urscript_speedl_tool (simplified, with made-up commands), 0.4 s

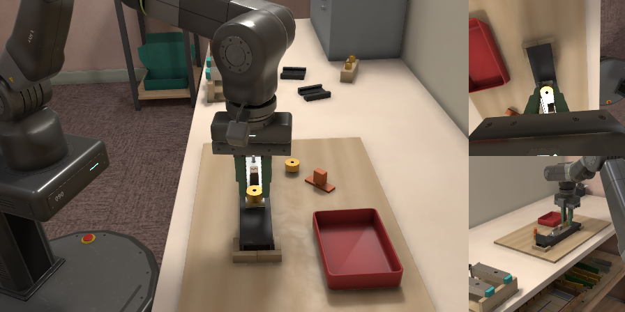R 7 409 555, 0 100 0, -99 0 13, 24. Camera 482, -3 53 85, 100 6 0

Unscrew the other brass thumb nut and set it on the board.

speedl(in_tool([0.000, 0.000, 0.000, 0.00, 0.00, -2.06]), a=5)
rq_move(255)
